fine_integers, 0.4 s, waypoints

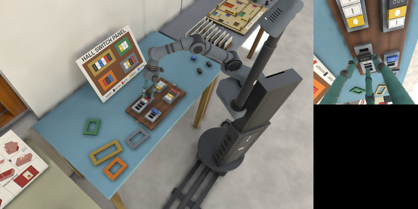R 271 622 1038, -15 25 -96, -51 -85 -14, 51. Base. Camera -592 906 2219, 53 -22 -82, -36 -93 1
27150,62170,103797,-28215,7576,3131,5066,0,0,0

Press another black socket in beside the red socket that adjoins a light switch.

27150,62170,103597,-28225,7569,3130,4015,-11,8,2
